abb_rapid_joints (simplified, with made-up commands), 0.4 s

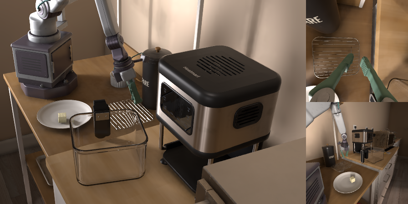R joints 27 48 109 -119 -14 -118, 435 -169 864, 34 7 -94, 51 -85 12, 20. Camera 782 -1328 1548, -21 84 -50, 96 26 4
MoveAbsJ [26.8,47.8,109.4,-119.0,-13.8,-117.6], v10, fine, tool0;
g_MoveTo 20.2;

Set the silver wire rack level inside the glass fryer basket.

MoveAbsJ [31.4,53.6,102.8,-119.1,-28.0,-129.9], v80, fine, tool0;
